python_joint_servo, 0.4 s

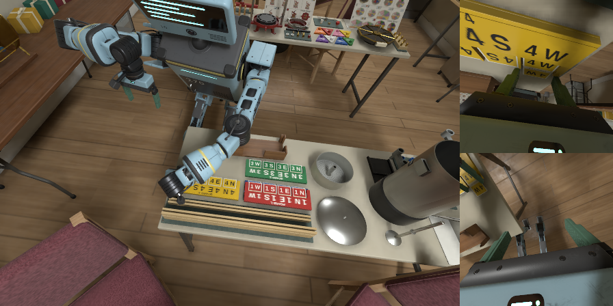R joints 151 38 -88 117 -63 97 -99, 409 -140 242, 0 0 -100, 0 -100 0, 110. L joints 117 5 -95 40 120 -109 48, 546 79 25, -64 -12 -76, 18 -98 0, 65. Torso joints 291. Base. Camera 923 343 833, -55 -12 -83, -30 95 6
right.servo_j([2.628, 0.671, -1.530, 2.042, -1.101, 1.691, -1.734])
right.gripper.move(0.110)
left.servo_j([2.048, 0.095, -1.666, 0.701, 2.094, -1.906, 0.844])
left.gripper.move(0.065)
torso.move(0.291)
base.move(0.000, 0.000, 0.000)

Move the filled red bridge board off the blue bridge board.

right.servo_j([2.628, 0.671, -1.530, 2.043, -1.101, 1.691, -1.733])
left.servo_j([2.094, 0.198, -1.701, 0.967, 2.089, -1.769, 0.969])
left.gripper.move(0.071)
